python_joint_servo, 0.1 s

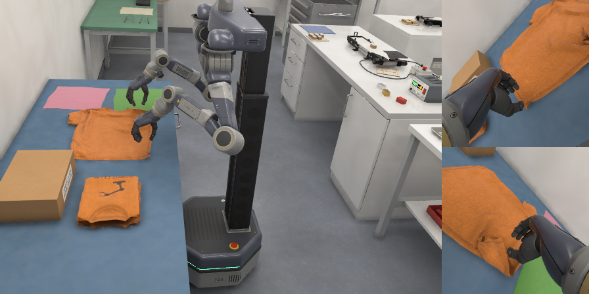R joints -2 -4 -8 127 0 -85 -1, 387 -136 902, 0 0 -100, 98 18 0, 27, tips 15 26 124, 21 67 125, 4 68 125, -13 69 122, -28 71 109. L joints 91 44 -123 131 13 -72 40, 351 164 887, 0 0 -100, -98 18 0, 30, tips 15 -24 124, 21 -69 125, 4 -69 125, -12 -69 122, -28 -72 109. Torso joints 610. Base. Camera 319 1609 1727, -17 -84 -52, -99 15 7
right.servo_j([-0.038, -0.078, -0.142, 2.209, -0.004, -1.484, -0.010])
right.gripper.move(0.027)
right.move_thumb(0.015, 0.026, 0.124)
right.move_index(0.021, 0.067, 0.125)
right.move_middle(0.004, 0.068, 0.125)
right.move_ring(-0.013, 0.069, 0.122)
right.move_little(-0.028, 0.071, 0.109)
left.servo_j([1.591, 0.770, -2.150, 2.292, 0.228, -1.253, 0.703])
left.gripper.move(0.030)
left.move_thumb(0.015, -0.024, 0.124)
left.move_index(0.021, -0.069, 0.125)
left.move_middle(0.004, -0.069, 0.125)
left.move_ring(-0.012, -0.069, 0.122)
left.move_little(-0.028, -0.072, 0.109)
torso.move(0.610)
base.move(0.000, 0.000, 0.000)

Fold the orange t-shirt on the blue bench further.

right.servo_j([-0.026, -0.087, -0.123, 2.199, 0.062, -1.470, -0.104])
right.gripper.move(0.024)
right.move_thumb(0.015, 0.030, 0.124)
right.move_index(0.021, 0.065, 0.125)
right.move_middle(0.004, 0.067, 0.125)
right.move_ring(-0.013, 0.068, 0.122)
right.move_little(-0.028, 0.070, 0.109)
left.servo_j([1.593, 0.752, -2.165, 2.278, 0.197, -1.260, 0.726])
left.gripper.move(0.029)
left.move_ring(-0.012, -0.070, 0.122)
left.move_little(-0.028, -0.073, 0.109)
